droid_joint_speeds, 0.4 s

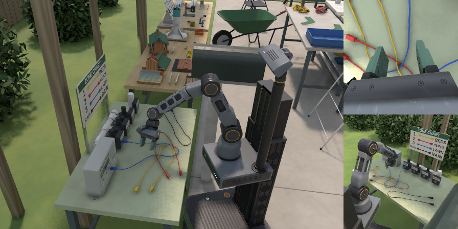R joints 15 20 109 37 43 -87, 531 -47 936, 32 34 -89, 73 -68 0, 54. Torso joints 439. Base. Camera 755 1289 2061, -22 -80 -56, -97 25 2

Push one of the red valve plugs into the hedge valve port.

[-0.09, 0.03, -0.01, -0.05, 0.27, -0.54, 0.43, 0.000, 0.000, 0.000, 0.000]
